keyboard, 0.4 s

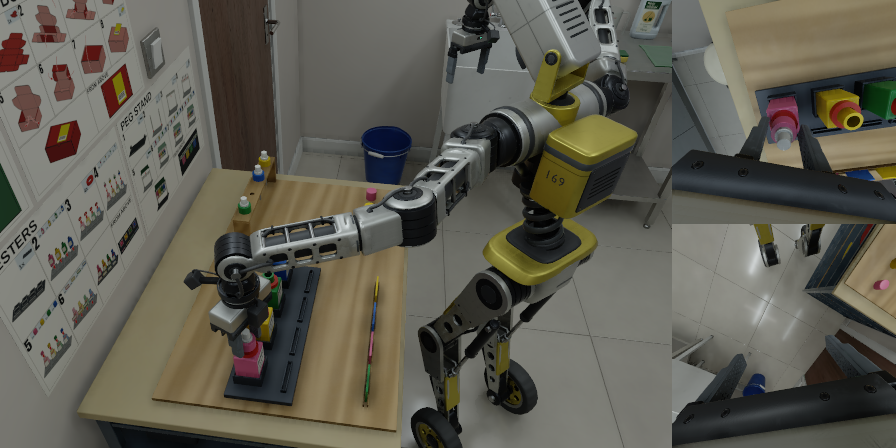R 373 604 1388, 0 100 0, -82 0 -57, 110. L -145 775 597, 0 100 0, 50 0 87, 41. Base. Camera 899, 1 64 77, 100 -2 0

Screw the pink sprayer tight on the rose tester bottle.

L> q18 x10
